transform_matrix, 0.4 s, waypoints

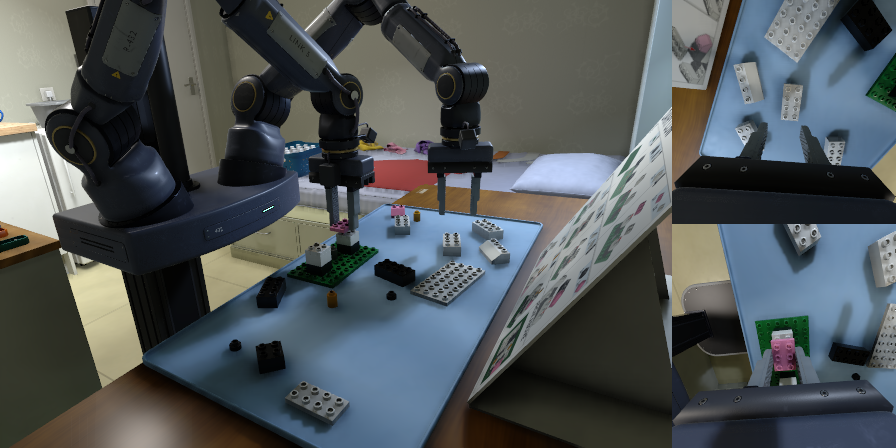R 386 38 76, 0 -1 -100, 100 -2 0, 31. L 551 181 78, 0 0 -100, -93 -36 0, 46. Base. Camera 801 -587 346, -53 77 -34, 83 55 -7
right matrix: 0.015 1.000 -0.002 0.386 1.000 -0.015 -0.005 0.038 -0.005 -0.001 -1.000 0.076; gripper: 0.031
left matrix: 0.356 -0.934 0.000 0.551 -0.934 -0.356 -0.001 0.181 0.001 0.001 -1.000 0.078; gripper: 0.046
base: 0.000 0.000 0.000

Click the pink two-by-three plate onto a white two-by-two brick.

right matrix: -0.003 1.000 -0.004 0.385 1.000 0.003 0.003 0.040 0.003 -0.004 -1.000 0.073; gripper: 0.000
left matrix: 0.356 -0.934 0.000 0.551 -0.934 -0.356 -0.001 0.180 0.001 0.001 -1.000 0.078
